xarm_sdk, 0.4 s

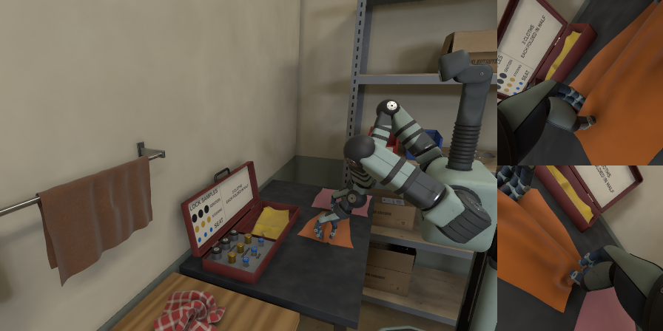R 417 -150 36, 1 0 -100, 100 1 1, 0, tips 17 38 101, 17 51 105, 4 36 104, -11 38 102. L 433 29 13, 0 1 -100, -100 0 0, 23, tips 13 -19 105, 18 -56 106, 3 -54 105, -11 -53 102. Base. Camera 268 1049 616, 41 -86 -30, -90 -43 -2
right.set_servo_cartesian([417.2, -150.2, 36.2, 179.3, -0.3, 90.5])
right.set_gripper_position(0)
right.move_thumb(17.0, 37.7, 101.3)
right.move_index(17.1, 50.8, 104.6)
right.move_middle(3.6, 36.0, 104.3)
right.move_ring(-10.7, 38.4, 102.2)
left.set_servo_cartesian([432.7, 28.7, 13.1, -179.8, 0.3, -89.8])
left.set_gripper_position(247)
left.move_thumb(12.5, -19.3, 105.0)
left.move_index(17.8, -56.3, 105.8)
left.move_middle(3.2, -54.3, 105.0)
left.move_ring(-10.7, -53.2, 102.3)
base.move(0.0, 0.0, 0.0)

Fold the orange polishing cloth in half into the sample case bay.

right.set_servo_cartesian([417.6, -150.2, 36.0, 179.3, -0.3, 90.5])
right.move_thumb(16.4, 54.7, 92.5)
right.move_index(16.9, 38.5, 100.1)
right.move_middle(4.4, 30.2, 100.5)
right.move_ring(-10.7, 38.3, 102.2)
left.set_servo_cartesian([432.7, 28.9, 11.1, -179.8, 0.4, -89.8])
left.set_gripper_position(144)
left.move_thumb(12.5, -21.4, 104.2)
left.move_index(17.9, -48.2, 105.0)
left.move_middle(3.2, -46.8, 105.1)
left.move_ring(-10.7, -44.3, 102.4)
base.move(-0.1, 0.2, 0.0)
